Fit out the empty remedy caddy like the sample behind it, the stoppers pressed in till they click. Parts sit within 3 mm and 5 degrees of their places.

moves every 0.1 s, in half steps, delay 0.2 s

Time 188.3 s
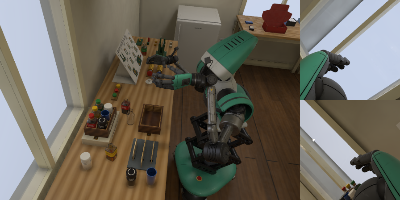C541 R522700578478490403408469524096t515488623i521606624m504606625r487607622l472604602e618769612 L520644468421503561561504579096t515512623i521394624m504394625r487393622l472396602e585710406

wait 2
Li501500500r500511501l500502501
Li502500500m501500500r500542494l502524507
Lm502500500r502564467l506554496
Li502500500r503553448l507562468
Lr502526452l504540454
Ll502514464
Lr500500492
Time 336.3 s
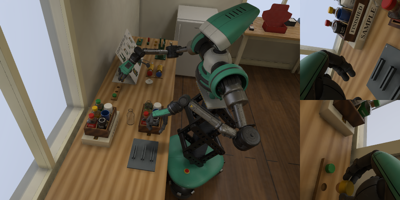C541 R467729568463591519452499412023t516527624i523564625m506566626r490541557l478541552e552710634 L517719446481588457591500460038t515480624i523427625m506427625r490460566l478461559e619697416

R562474407500476500500
R563474408500476500500
R563474408502478499500t500515496r500501499
R562474410502478499500
R562474407499476498500
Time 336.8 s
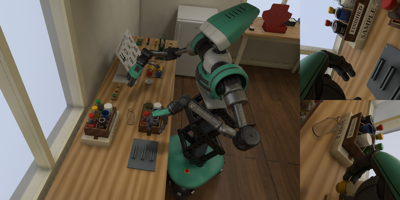C541 R484721542460591512472500404023t515527624i523564625m506566626r490542556l478542551e547711626 L517719446481588457591500460038t515480624i523427625m506427625r490460566l478461559e619697416

R562474407499476498500
R562474407500478500500
R562478410500478500500
R560488414500478500500
R553506421500480500500
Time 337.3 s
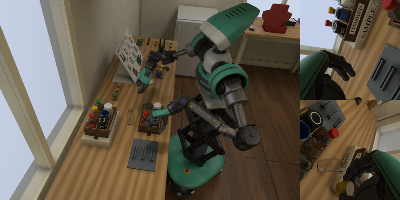C541 R499716521459591504490500400023t515527624i523564625m506566626r490542556l478542551e541711612 L517719446481588457591500460038t515480624i523427625m506427625r490460566l478461559e619697416

R546526432500482500500
R532542453500488500500
R519548475499494498500
R508542491
R503530498498498501500
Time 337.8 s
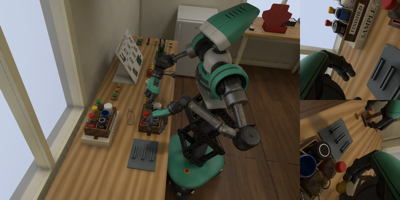C541 R509724505459591499503501400023t515527624i523564625m506566626r490542556l478542551e541714603 L517719446481588457591500460038t515480624i523427625m506427625r490460566l478461559e619697416

R500516500
hold
hold
hold
R502504499503500500500
R500510497504500499500
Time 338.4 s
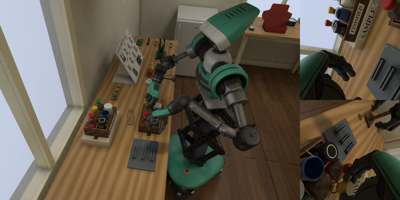C541 R509727505458591499504500400023t515527624i523564625m506566626r490542556l478542551e542716604 L517719446481588457591500460038t515480624i523427625m506427625r490460566l478461559e619697416

R500512497
R500510497
R502512499
R501516502
R501518502
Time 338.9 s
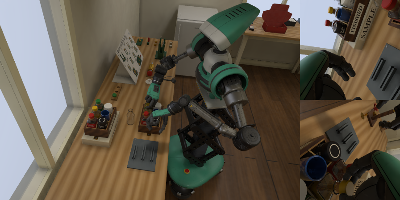C541 R509729505459591500504502400023t515527624i523564625m506566626r490542556l478542551e543716603 L517719446481588457591500460038t515480624i523427625m506427625r490460566l478461559e619697416

R500516500
hold
hold
hold
Rt499511497i500495498m500493497
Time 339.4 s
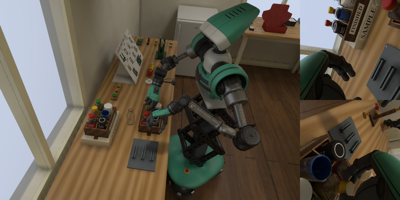C541 R509732505459591500504502400023t515527624i523564625m506566626r490542556l478542551e544717604 L517719446481588457591500460038t515480624i523427625m506427625r490460566l478461559e619697416

Rt500504499i500498499m500498499
Rt500499500i500501500m500501500
Ri499502500m500501500
Rt500498500i499502500m500502500
Rt500498500i500503500m500502500
Rt500494500i500507500m500506500r500499502l500499501
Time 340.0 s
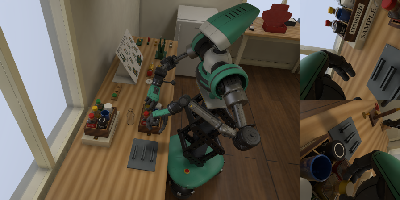C541 R509732505459591500504502400026t515525624i523565625m506567626r490542556l478542551e544717604 L517719446481588457591500460038t515480624i523427625m506427625r490460566l478461559e619697416

Ri500508500m500506499r500497503
Rt500496500i500506500r500498506l501498505
Rt500499500r500499504l501499504
R500496500r500500503l501499506
R500478500r500501504
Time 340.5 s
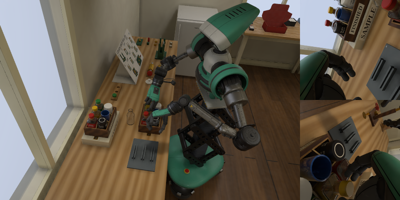C541 R509732505459591500504502400039t515520624i523573625m506574625r490540560l478540554e544717604 L517719446481588457591500460038t515480624i523427625m506427625r490460566l478461559e619697416

R498456501l500499504
R487432513r500501503l500500502
R472426526r500500502l500500501
R449450549
R431486568499500498500
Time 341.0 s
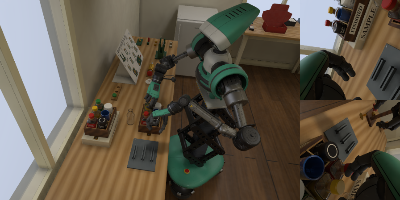C541 R507722506459591500504502400039t515520624i523574625m506574625r490541565l478539559e540713603 L517719446481588457591500460038t515480624i523427625m506427625r490460566l478461559e619697416

R420518579
R418534581
R420542579
R418542578498500501500
R420542577
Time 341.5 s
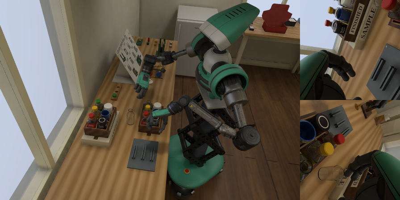C541 R487724526459591500504502400040t515520624i523574625m506574625r490541566l478539559e542711616 L517719446481588457591500459038t515480624i523427625m506427625r490460566l478461559e619697416

R421542578
R420540579
R420540579499502498500
R420540579
R423542574498500501500
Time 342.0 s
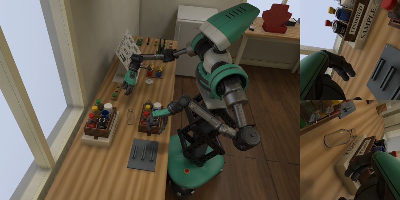C541 R468734543459591499504501400040t515520624i523574625m506574625r490541566l478539559e544710621 L517719446481588457591500460038t515480624i523427625m506427625r490460566l478461559e619697416

R433544564
R448546550
R467542533
R484536515
R496522505
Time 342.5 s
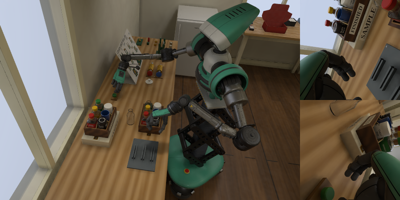C541 R451745560459591498504500400040t515520624i523574625m506574625r490541566l478539559e542709618 L517719446481588457591500459038t515480624i523427625m506427625r490460566l478461559e619697416

R500508500
hold
hold
R500510500t500498500i500502500m500501500
R500522500
R500532497
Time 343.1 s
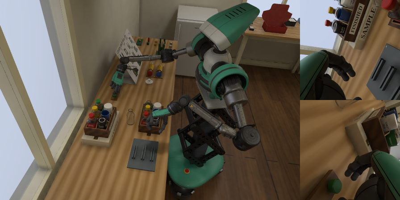C541 R450749561459591498504500400040t515520624i523574625m506574625r490541566l478539559e542710618 L517719446481588457591500460038t515480624i523427625m506427625r490460566l478461559e619697416

R499532496
R500528497
R499520498
R500512500
hold
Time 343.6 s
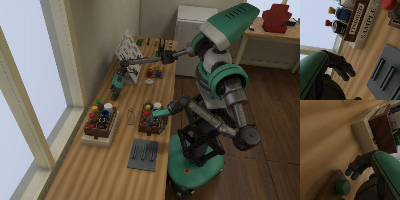C541 R450756560459591498504500400043t515518624i523576625m506575625r490541566l478539559e542712616 L517719446481588457591500460038t515480624i523427625m506427625r490460566l478461559e619697416

hold
R500498500
Rt500504500i500498500m500497500
Rt500506500i500496500m500495500
hold
Rt500505500i500496500m500495500
Rt500504500i500496500m500495500
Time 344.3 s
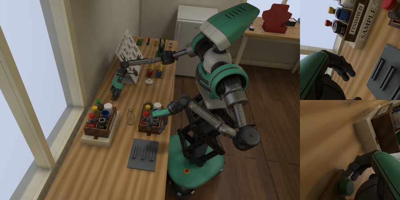C541 R450757560459591498504500400034t515523624i523572625m506571625r490541566l478539559e543712615 L517719446481588457591500460038t515480624i523427625m506427625r490460566l478461559e619697416

Rt500504500i500496500m500495500
Rt500504500i500496500m500495500
Rt500499500i500496500m500501500
Ri500496500
Ri500496500m500501499
